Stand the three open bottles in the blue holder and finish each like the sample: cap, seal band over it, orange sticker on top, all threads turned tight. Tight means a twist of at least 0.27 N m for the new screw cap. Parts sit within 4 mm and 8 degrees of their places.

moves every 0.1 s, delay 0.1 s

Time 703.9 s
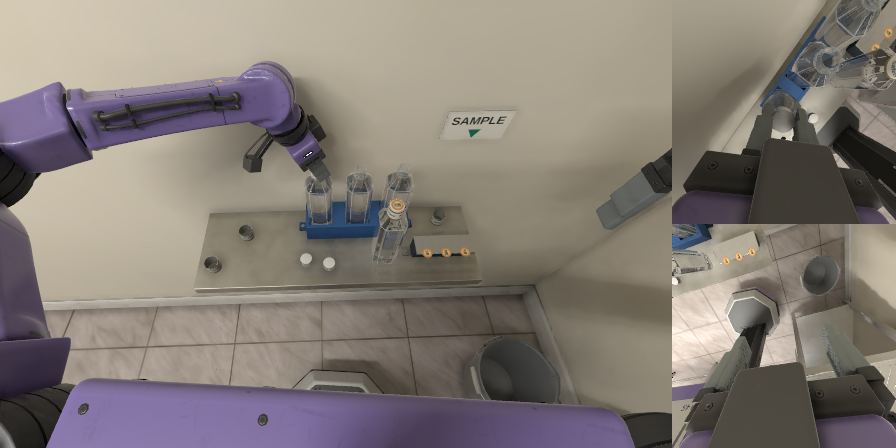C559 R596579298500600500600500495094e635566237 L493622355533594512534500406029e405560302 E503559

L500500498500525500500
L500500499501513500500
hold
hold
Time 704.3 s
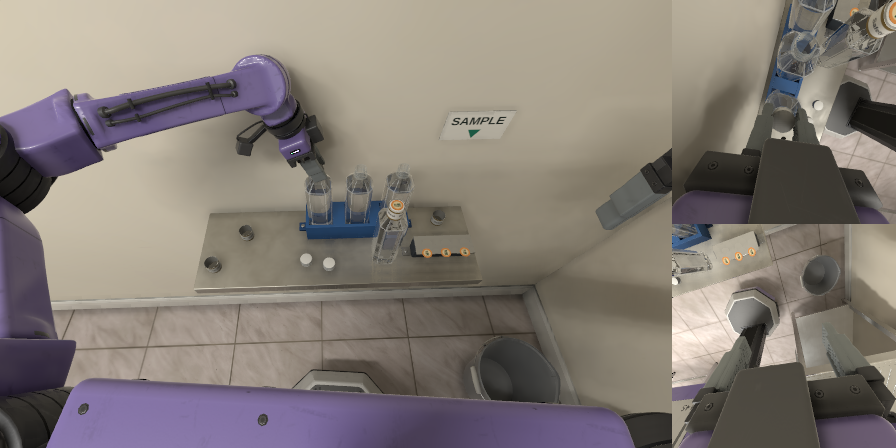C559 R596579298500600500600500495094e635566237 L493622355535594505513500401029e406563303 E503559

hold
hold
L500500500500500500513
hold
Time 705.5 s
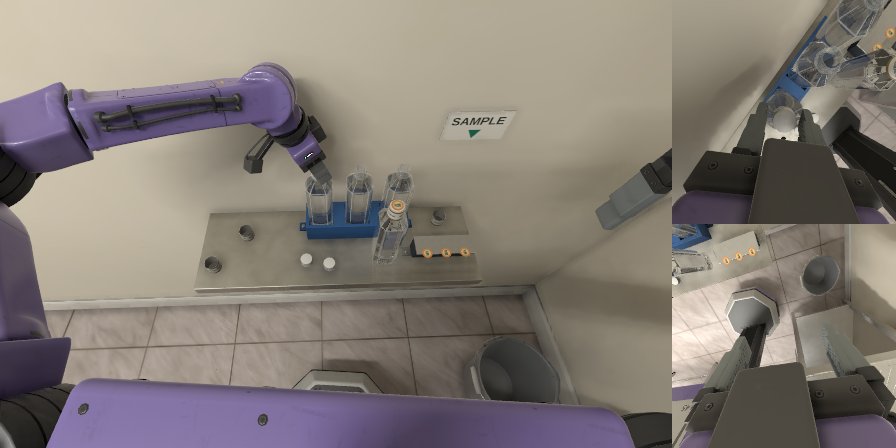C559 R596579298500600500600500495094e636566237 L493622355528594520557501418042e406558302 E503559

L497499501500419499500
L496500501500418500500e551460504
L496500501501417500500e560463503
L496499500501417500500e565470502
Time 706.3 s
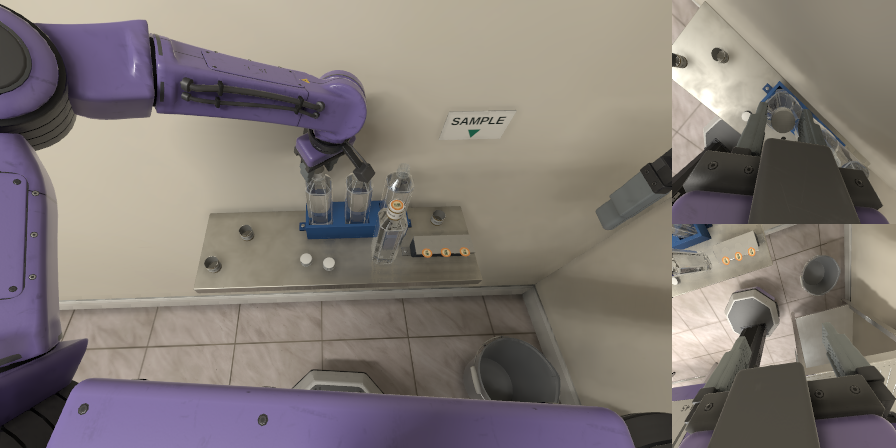C559 R595579298500600500600500495094e635566237 L491622356476594524572500570029e438536303 E503559

L500499499500484500471
hold
L500499500500505500500
L500500501500518500500
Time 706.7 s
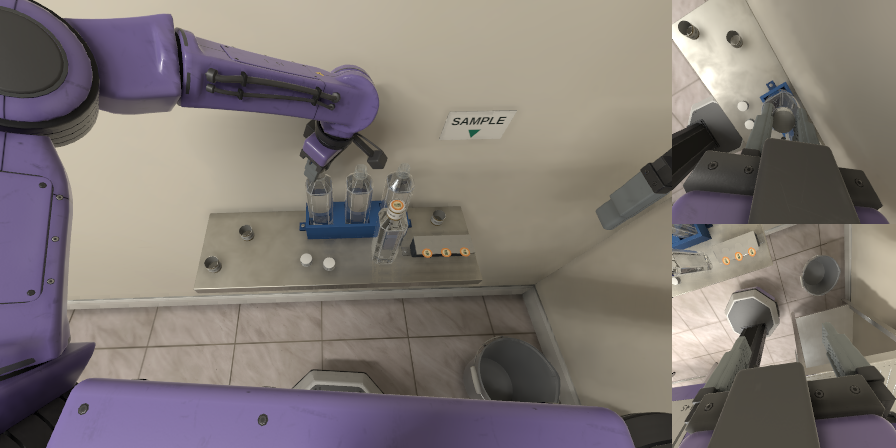C559 R596579298500600500600500495094e636566237 L491622355473594521562500579029e441536303 E503559

L501500501500533500500e474504502
L501500501500548500500
L502500500500559500500e450515502
L502500500500566500500
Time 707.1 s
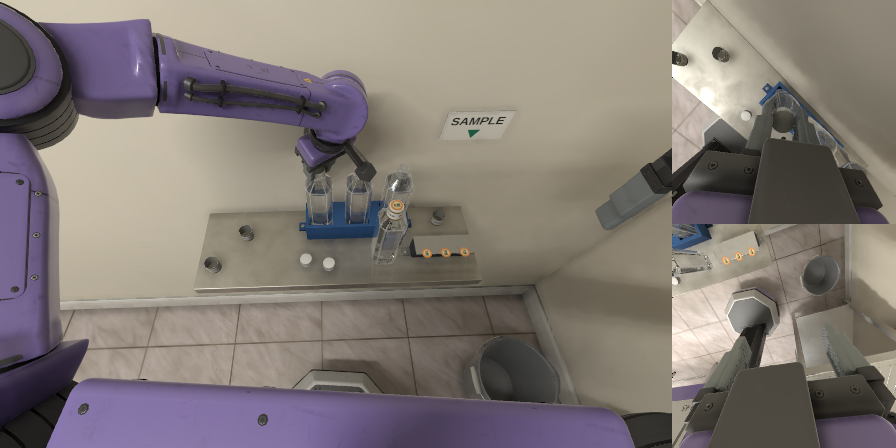C559 R595579298500600500600500495094e635566237 L491622356481594529585501553029e435537303 E503559

L502500500500569500500e442529500
L503500500500570500500
L503500499500570500500e450537497
L502500499500570500500
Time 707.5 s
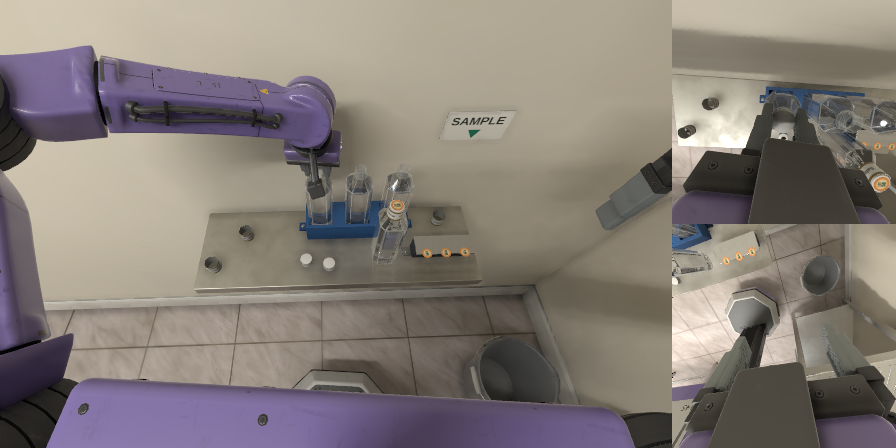C559 R596579298500600500600500495094e635566237 L492622356505594534599500483029e419544303 E503559

L502500498500567500500
L501500498500563500500e476533498
L501500498501554500500
L500500498501543500500
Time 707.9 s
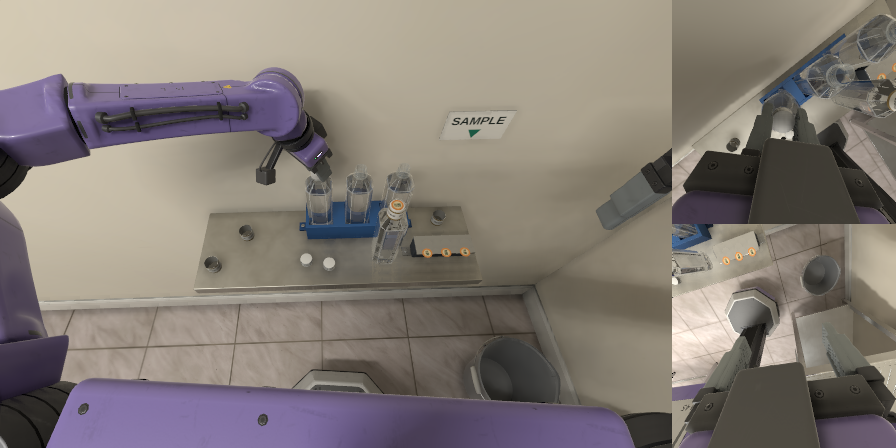C559 R596579298500600500600500495094e635566237 L493622355528594520559500419029e406556302 E503559

L500500499500530500500
L499500499500518500500
hold
hold
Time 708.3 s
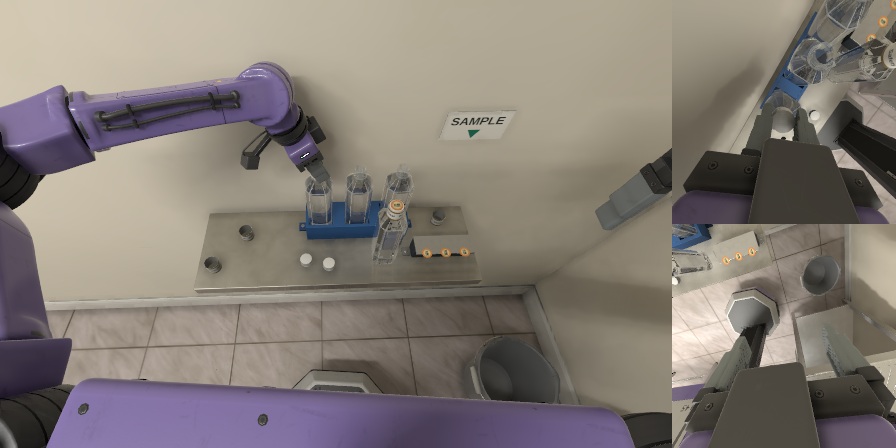C559 R595579298500600500600500495094e635566237 L493623355532594513538500408029e405559303 E503559

hold
hold
L499500500500502500513
hold
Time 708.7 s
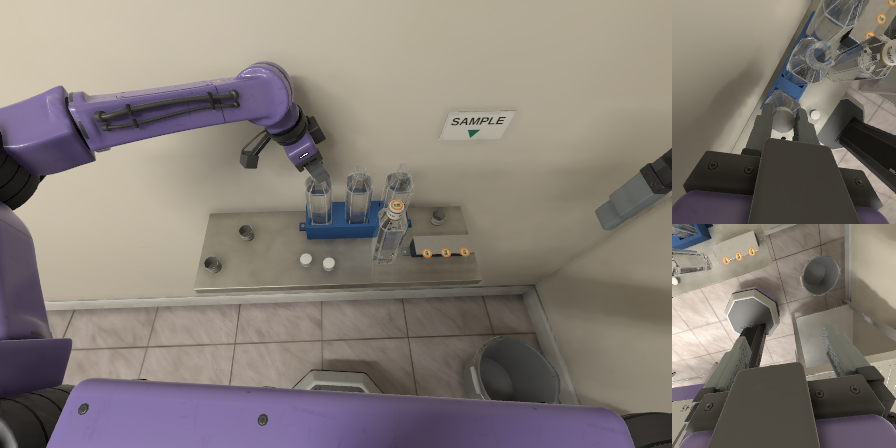C559 R595579298500600500600500495094e635566237 L493623355532594513537500407043e405560302 E503559

hold
hold
L500498499
L496489498500498501500
L490482495500495501500
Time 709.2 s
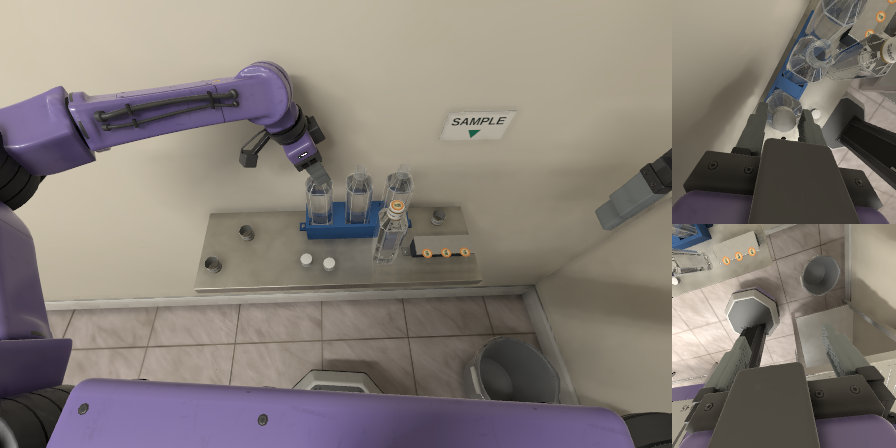C559 R596579298500600500600500495094e635566237 L493622355533594512536500407042e405560302 E503559

L474488489499487501500e477492484
L458502482499480501506e464497475
L446518477498474501500e457503469
L441528475498471501500e456506465
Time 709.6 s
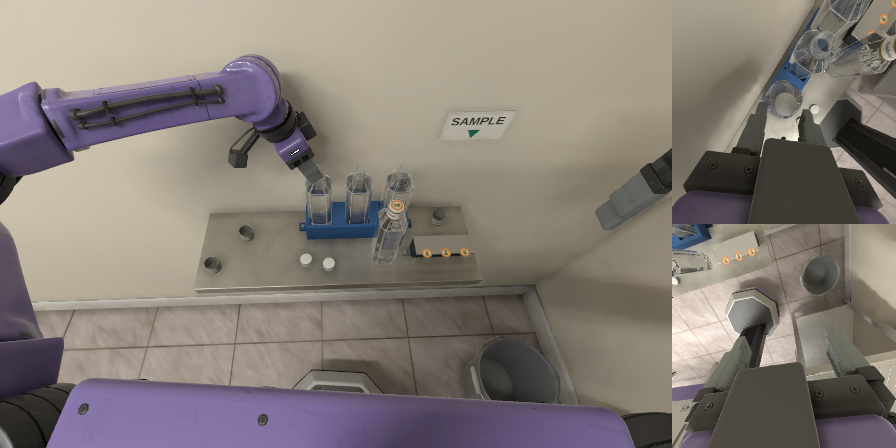C559 R595579298500600500600500495094e635566237 L485620352530594516548500412049e396558296 E503559

L440534474498470501500e459510464
L441537474498470501500e462513463
L442538474497470501500e466514463
L443540474497470501500e468517462
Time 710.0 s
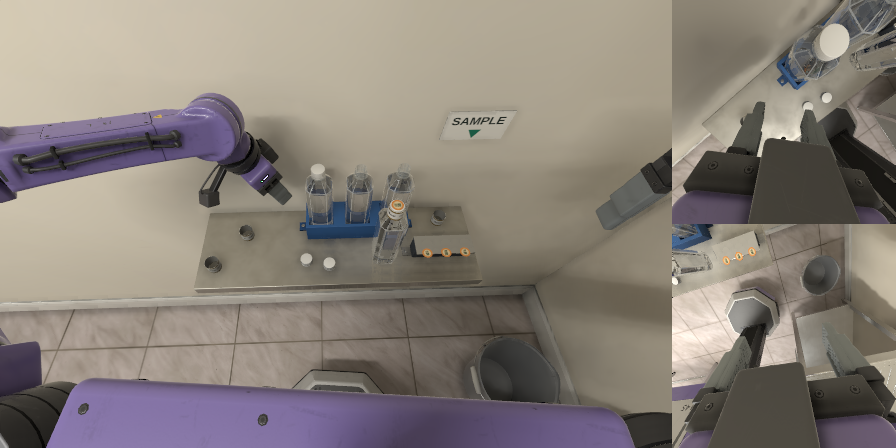C559 R596579298500600500600500495094e636566237 L469628345524595522570499429048e387560288 E503559

L444541475497470502500e472519463
L444542475497471502500
L444542475498471502500
L445543475498470502500
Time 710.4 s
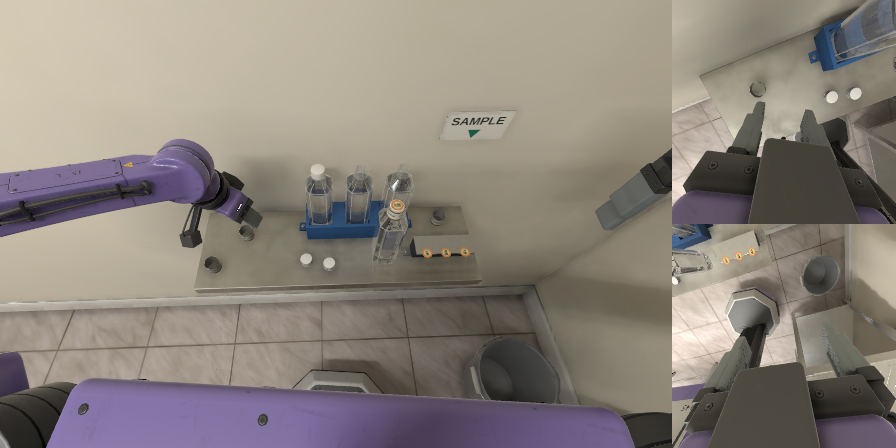C559 R596579298500600500600500495094e636566237 L451641337515595526589498455048e377565276 E503559

L446545475498470502500
L449545476498471502500
L457542480498475501500
L467535485498480501500
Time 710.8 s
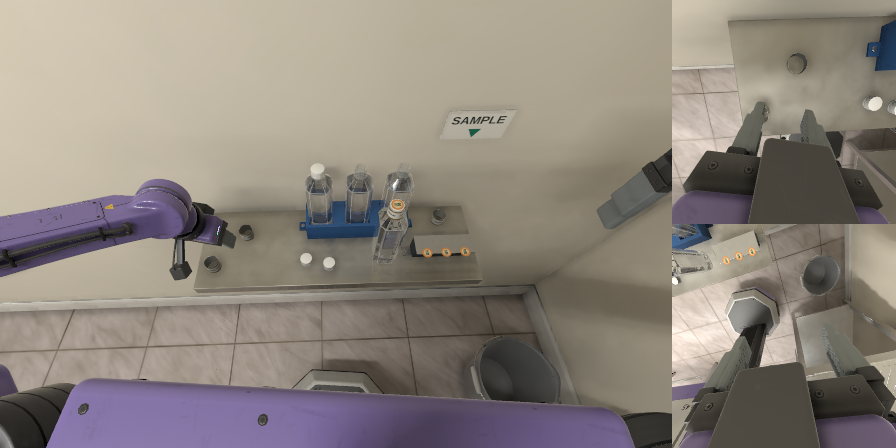C559 R596579298500600500600500495094e636566237 L433656329504596527599499489048e371572263 E503559

L480524491499487501500
hold
hold
hold
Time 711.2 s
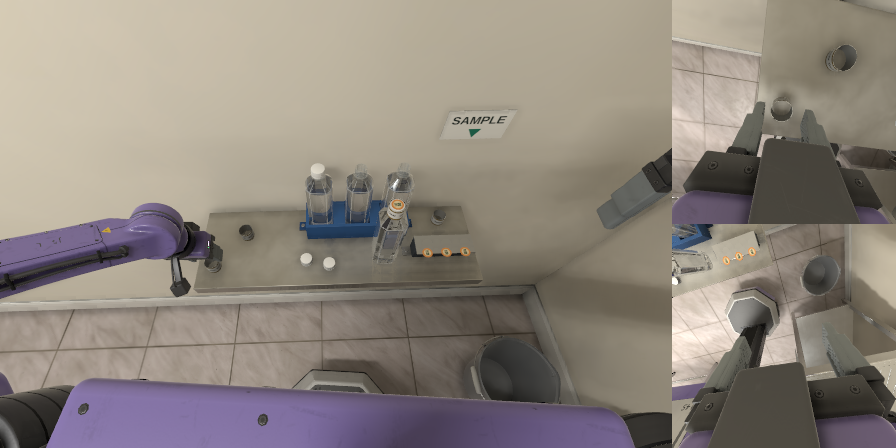C559 R596579298500600500600500495094e636566237 L426663326500597526600500503048e371573261 E503559

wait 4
L501499500
hold
hold
hold
L500507499
L500514499
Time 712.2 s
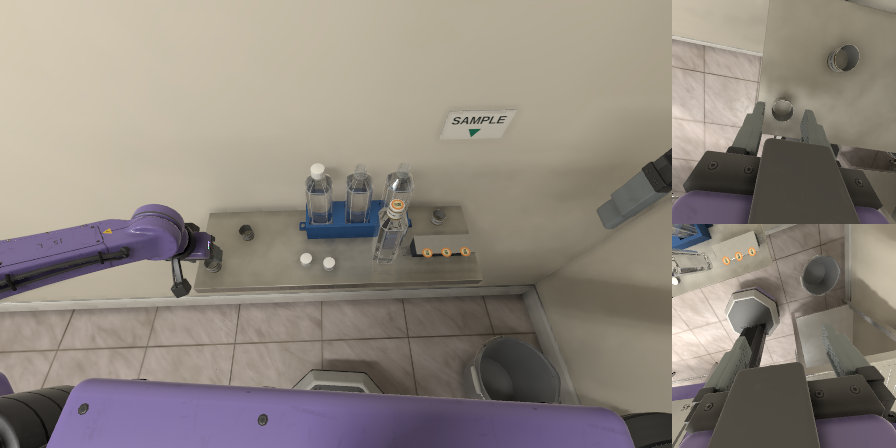C559 R596579298500600500600500495094e635566237 L426663326499597526600500503048e371573261 E503559

L500520499
L500521499
L500519500
L500516499
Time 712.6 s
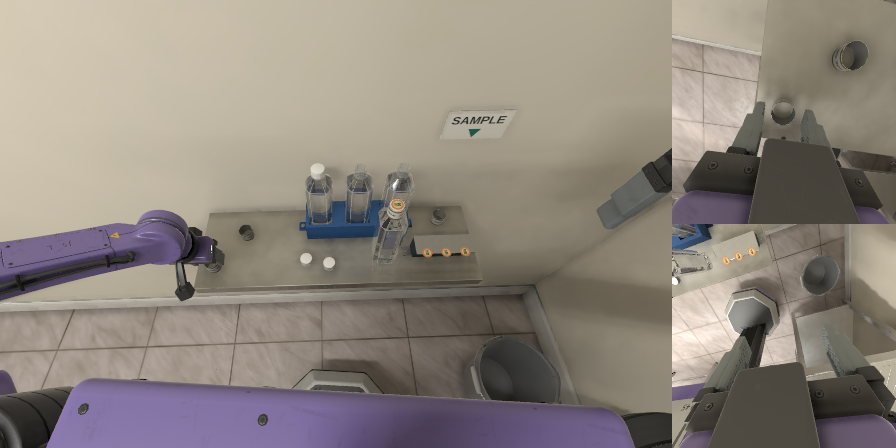C559 R596579298500600500600500495094e635566237 L426668326499597526600500503048e371573264 E503559

L500512500
hold
hold
L500501500
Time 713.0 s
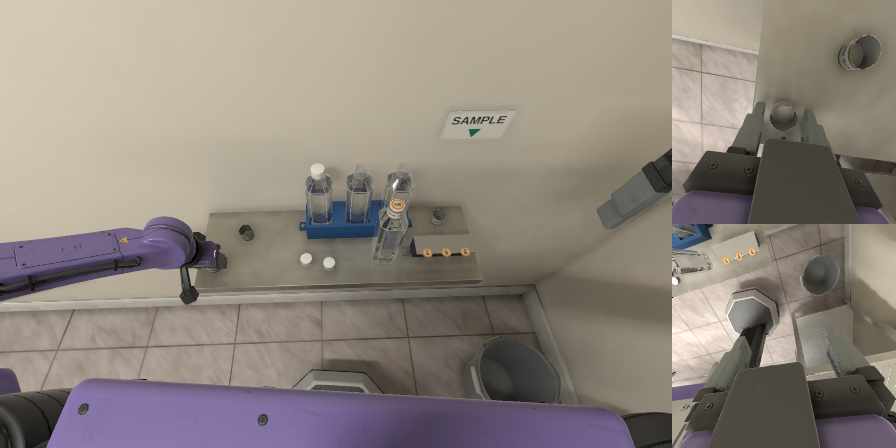C559 R596579298500600500600500495094e635566237 L426672326499597526600500503048e372574266 E503559

hold
L500500500500500500497
hold
L500500500500500500497
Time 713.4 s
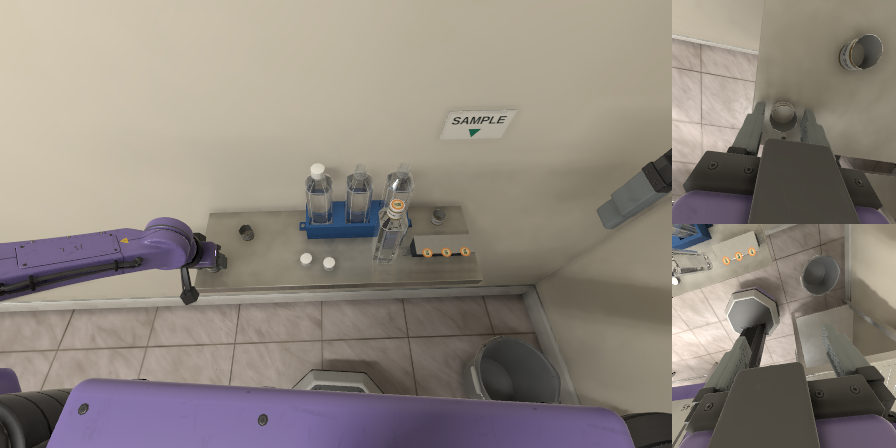C559 R596579298500600500600500495094e635566237 L426673326499597526600500503045e372574266 E503559

hold
L500500500500500500497
hold
L500500500500500500497
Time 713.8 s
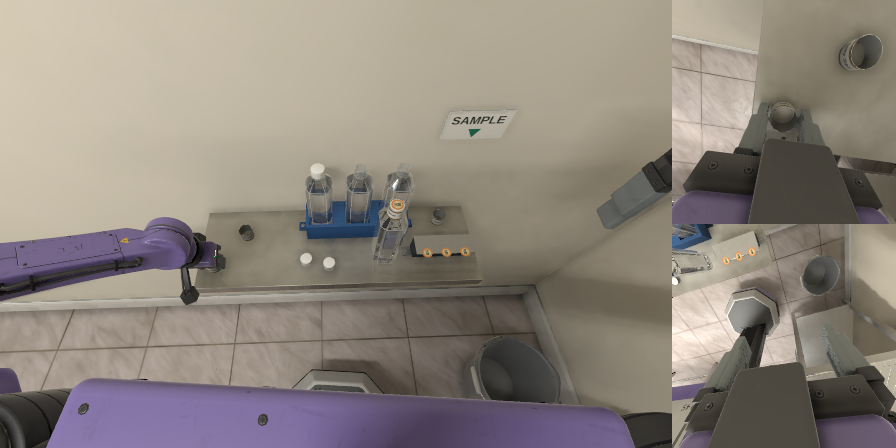C559 R596579298500600500600500495094e635566237 L426673326499597526600500503039e372574266 E503559

hold
L500500500500500500497
hold
L500500500500500500497
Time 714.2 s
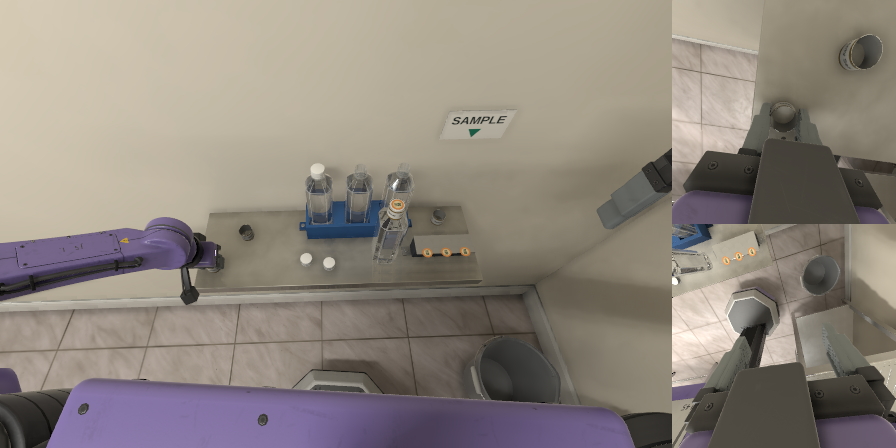C559 R596579298500600500600500495094e635566237 L426673326499597526600500503034e372574266 E503559

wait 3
L500487500
L502473501
L510458504503498500500
L521450508505496500500
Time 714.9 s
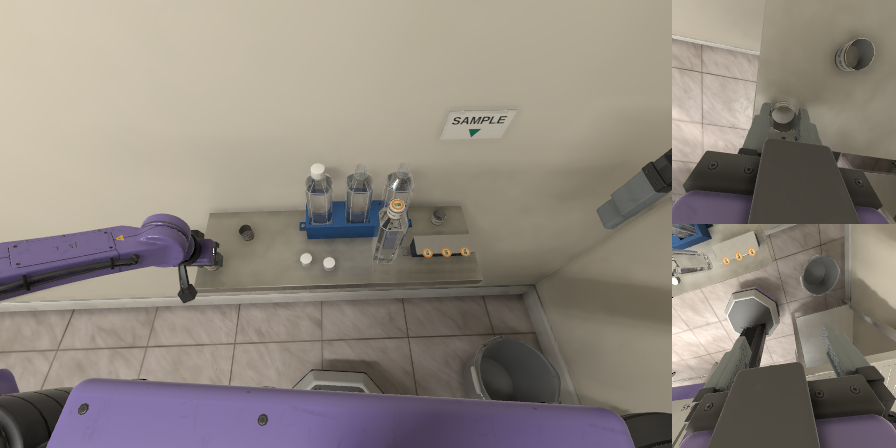C559 R596579298500600500600500495094e636566237 L427667326499596526600500504034e371573263 E503559

L533447512508495501500
L541448516509495502500e509487526
L546450518510495502500
L549452519510494502500
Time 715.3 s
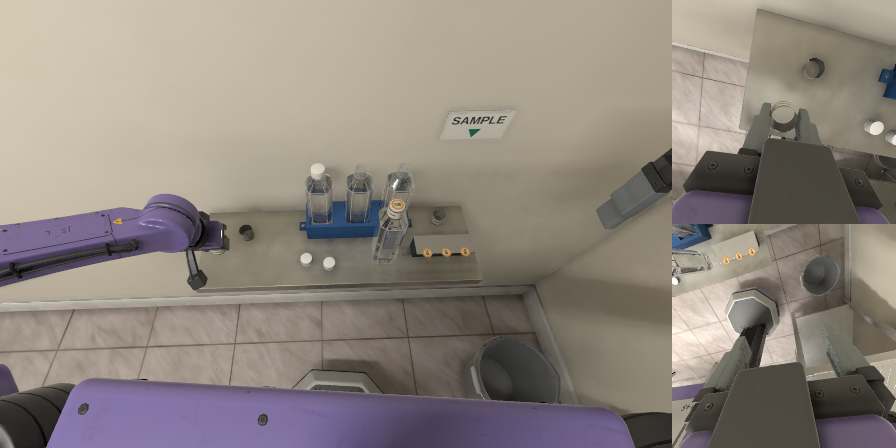C559 R596579298500600500600500495094e635566237 L438651330496594535600501509034e373570269 E503559

L550453519511494501500
L552453519511494502500
L552454519511495502500
L553454520510495502500
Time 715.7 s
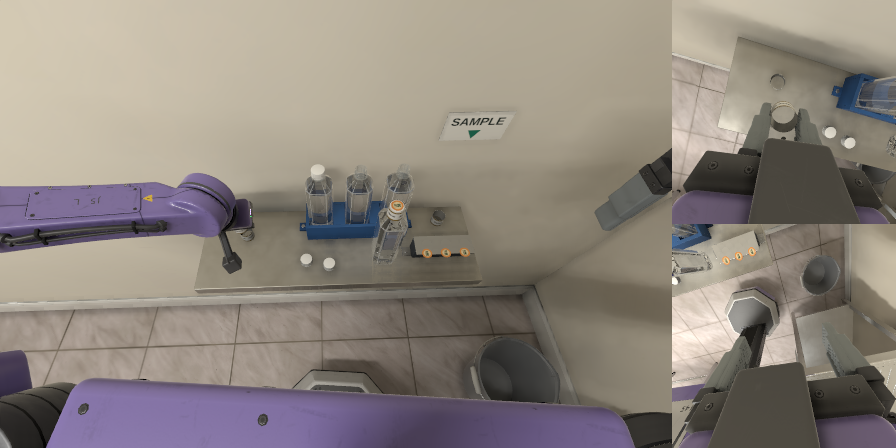C559 R596580298500600500600500495094e636566237 L453637336491589545599502515034e383562284 E503559

L553455520510495501500e546470540
L553456520510494501500e551470537
L554457519510494501500e554471533
L555457520511494502500e558470529
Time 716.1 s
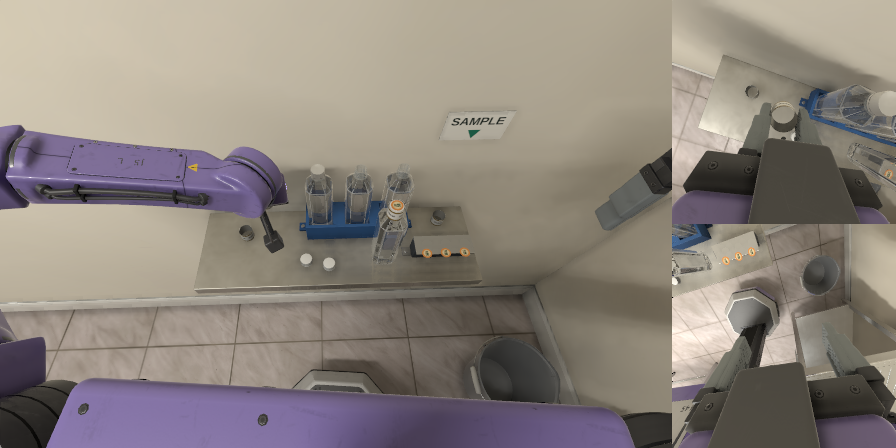C559 R596579298500600500600500495094e636566237 L469623342487584553598501522034e398553296 E503559

L556459520511495502500e560472524
L555462519511495502500e560474519
L549471517509496501500e554480514
L540480514507496501500e546487511
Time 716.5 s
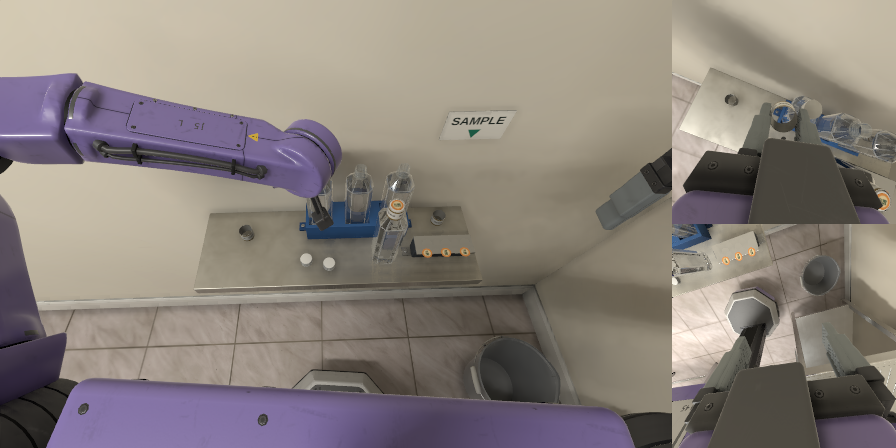C559 R596579298500600500600500495094e635566237 L484612348482578560596501527034e412546302 E503559

L526490509505498500500
L514495505503499500500
hold
hold
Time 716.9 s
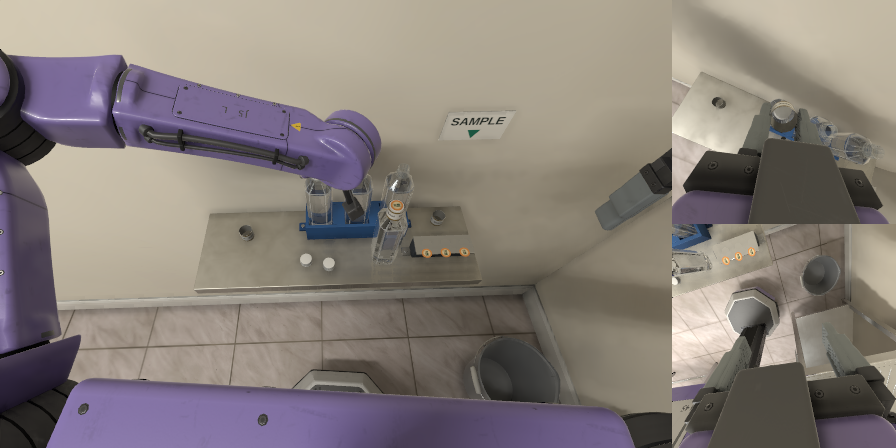C559 R595580298500600500600500495094e635566237 L493609351480574564596500529034e424543304 E503559

hold
hold
L499506500
L499512500
L499517501
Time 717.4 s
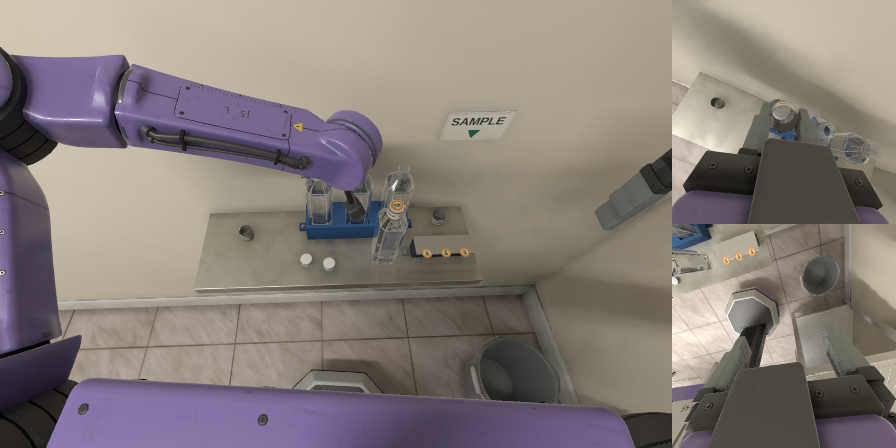C559 R596580298500600500600500495094e635566237 L493609351480574564596500529034e424543305 E503559

L499518501
L499516502
L500513502
L499508503
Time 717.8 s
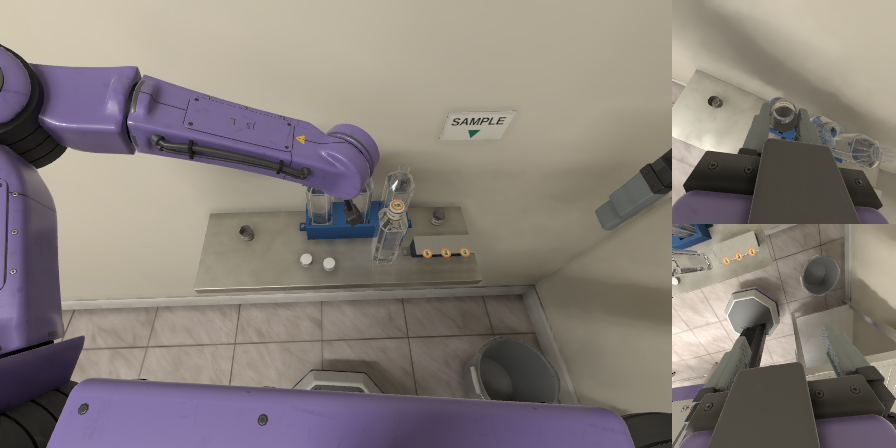C559 R596579298500600500600500495094e635566237 L493614351480574564596500529034e425545306 E503559

L498504505
L497501506e497506501
L497501507498500500500
L498501507491500497500
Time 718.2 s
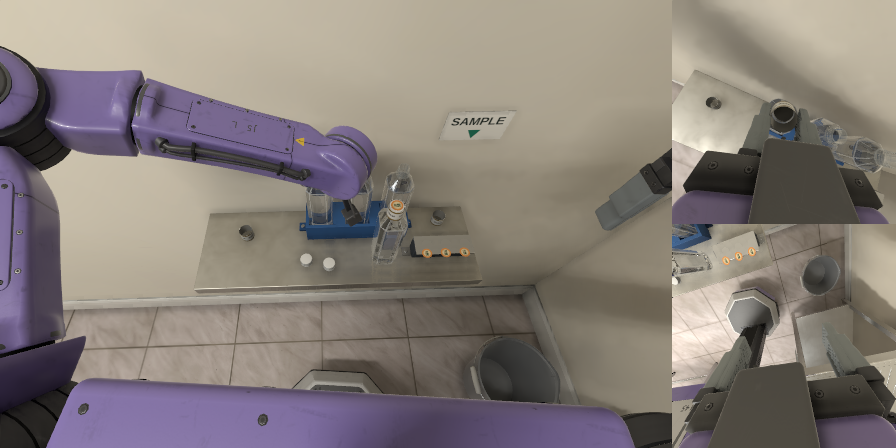C559 R596579298500600500600500495094e635566237 L492616353480574564596500529034e425547306 E503559

L498502507484500495500
L498502506477500493500
L498503505473500492500e488515502
L499504502472500491500
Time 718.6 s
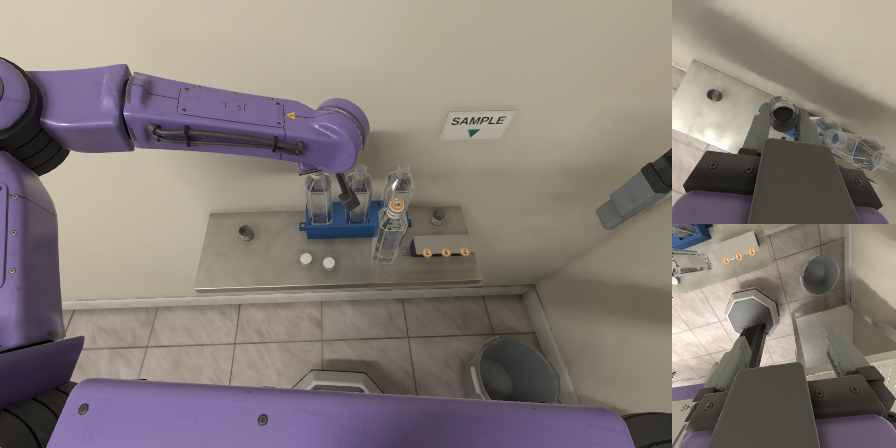C559 R596579298500600500600500495094e635566237 L492616355485587547596501529034e421549306 E503559

L500505500473500491500
L501508499481500493500
L500511499489500496500
L500513500
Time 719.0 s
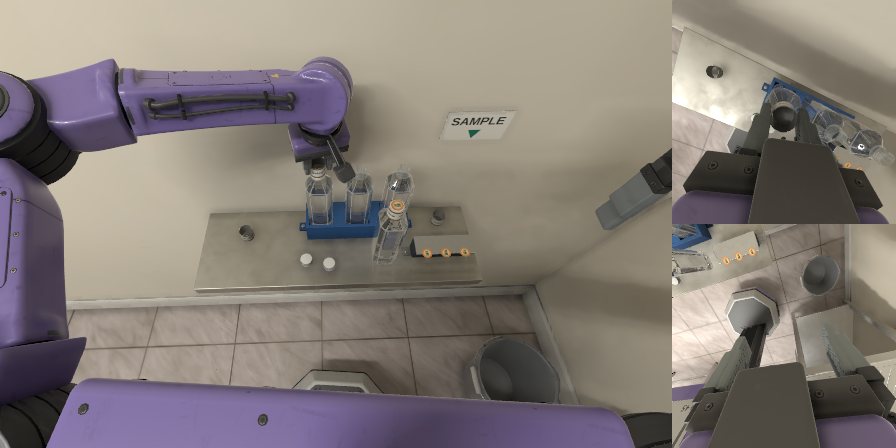C559 R596579298500600500600500495094e635566237 L492618355492596526596500529034e420553307 E503559

L500513500
L500512500
L500510500
hold
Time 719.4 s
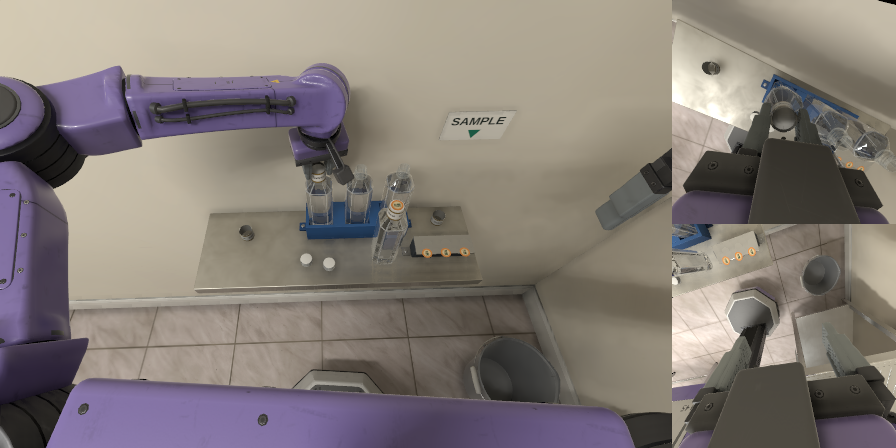C559 R596579298500600500600500495094e635566237 L492623355493597524596500530034e420555308 E503559

hold
hold
L499501500
hold
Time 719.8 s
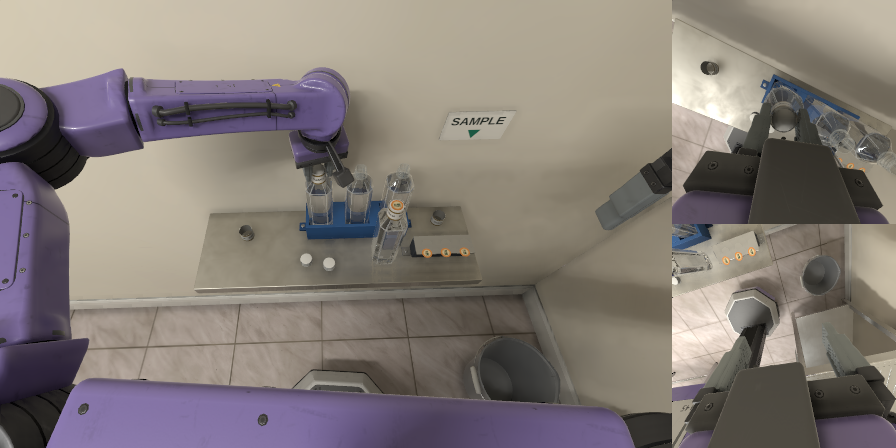C559 R596579298500600500600500495094e635566237 L492623355493597524596500529034e420555308 E503559

R493502502 L499501500500500500511
R481505506501499500500
R466512510503498500500
R452521514504497500500
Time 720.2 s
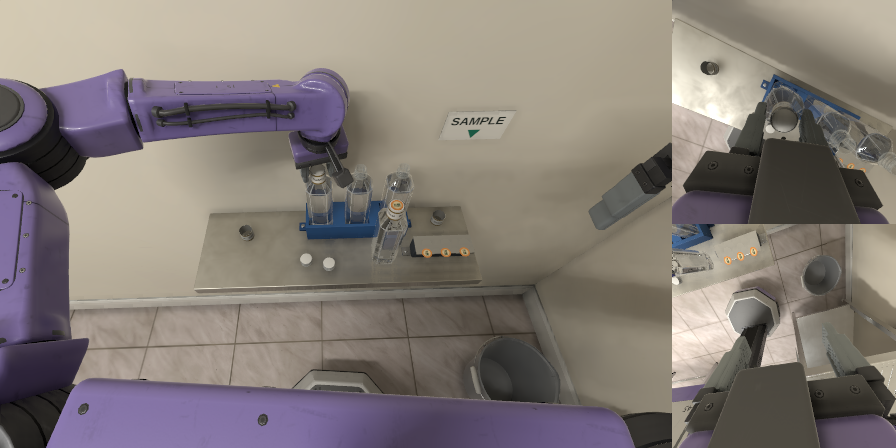C559 R591581299500600501600500496094e635564239 L491623355493597524596500529045e420555308 E503559

R444529516505496501460 L499492499e497500499
R440534517505495501460 L497479499500501500500e496494497
R440537517506495501467 L486469494499502500500e484489492
R440538517506495501500 L468465488499505500500e466485483
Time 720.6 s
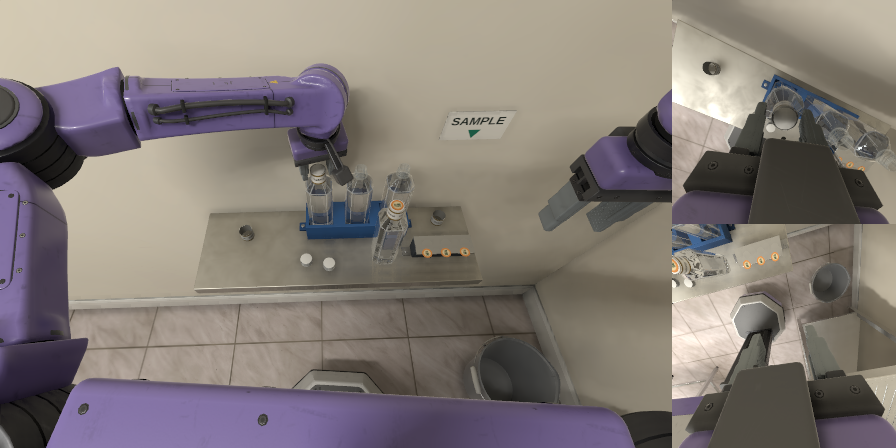C559 R577589303500600504600500499044e634560244 L491620355493597525596500529045e419555307 E503559

R440539516506495502500 L451469481499507500500e449490475
R439539516506495502500 L439475476499508500500e439496468
R438540516506495502500 L433481473498508500500e436502462
R439540516506496501500 L431485472498508500500e436507456
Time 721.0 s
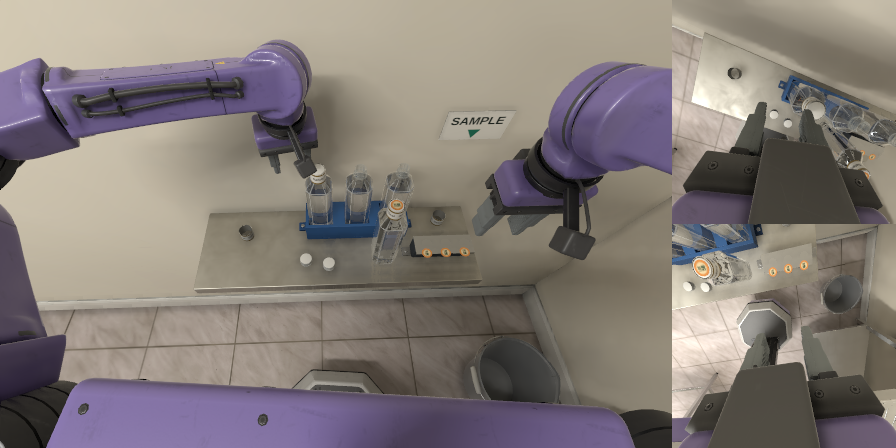C559 R559601309499599510600500504044e630554256 L477611349495597524597500522045e407552301 E503559

R441542516506496501500 L430488472498508500500e439511451
R442542516505496502500 L430489472498509500500e443515446
R442542516505495502500 L430491471497509500500e448519443
R441542515505495502500 L430491471497509500500
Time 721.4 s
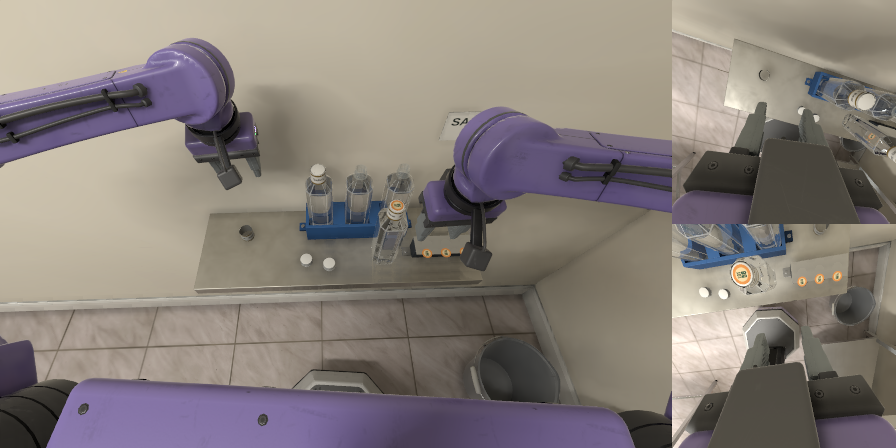C559 R538615314498599516600501509044e618550276 L453606340498597523599499512045e383556282 E503559

R441542515506495501500e453509551 L435493473497508500500
R442543515506496501500e450513548 L444495478498506501500
R443544516506496501500e448518544 L460497484499505501500
R444544516505496502500e447521539 L476499490
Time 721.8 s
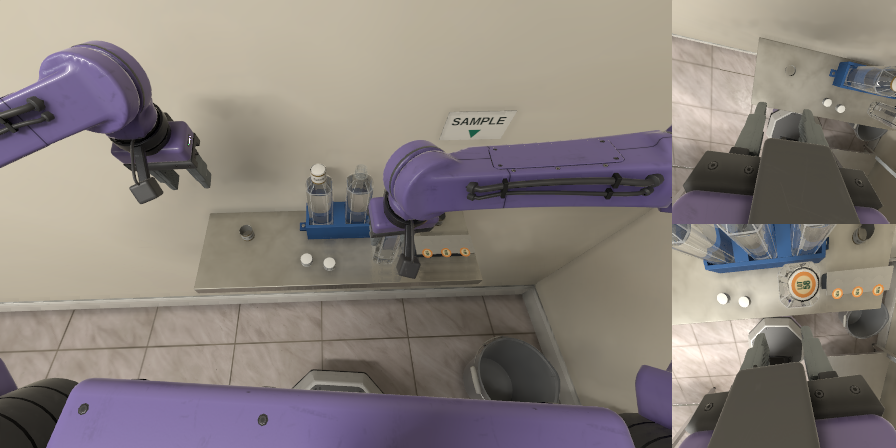C559 R523626319497598520599500514044e607551289 L437605333500598521600499505045e375561269 E503559

R444545516505496502500e447524534
R445546515505496502500e445529530 L497500498499500500500
R445547515506496501500e446530525
R446547514506496501500e446532520
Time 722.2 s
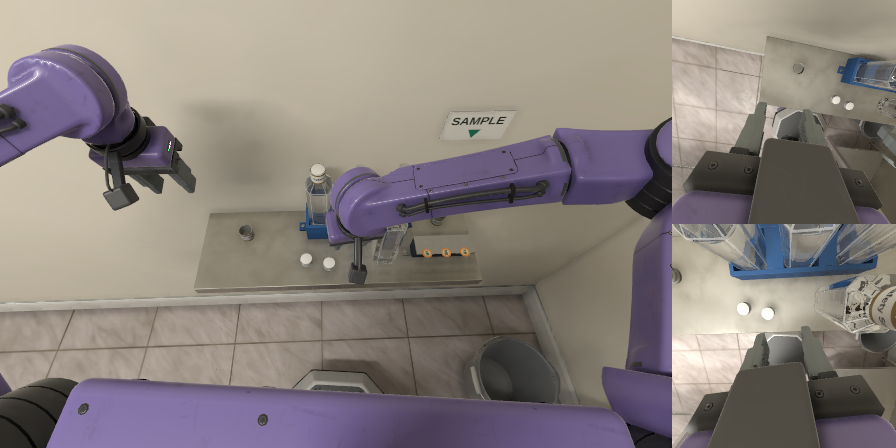C559 R504642324495597525598501518044e585561302 L433604331500598521600500503045e372563263 E503559

R448549514506496501500e447536516
R450550514506496501500e449538511 Le500499500
R457548512505496501500e456538506 L500499500
R467544509504496501500e465534502
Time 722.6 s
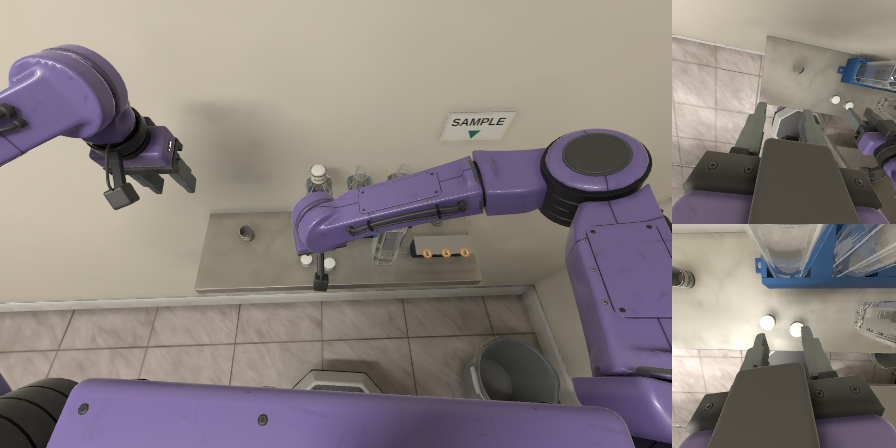C559 R490655328493595530598500522044e573569306 L433605331500598521600500504045e372563264 E503558

R478532506503497501500e477525500
R488520504e486513500
R495509502e493505500
Re498502500
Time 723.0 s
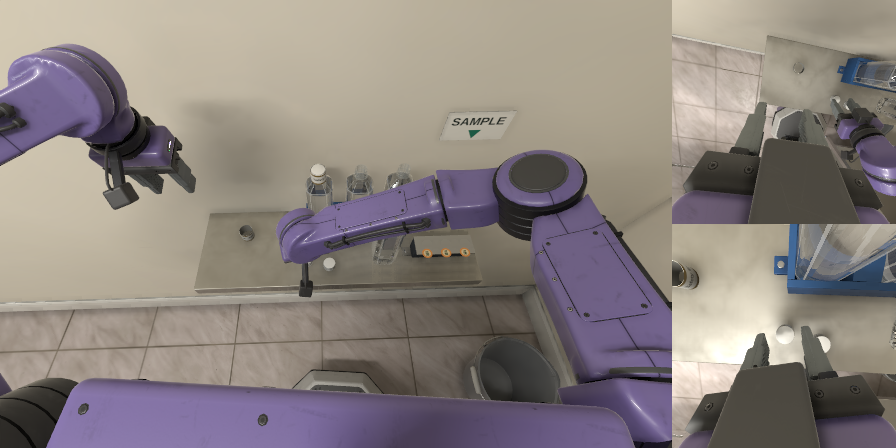C559 R483665330492594532597500525044e563577306 L432604331500598521600500504045e372563263 E503558

hold
hold
hold
R501507500
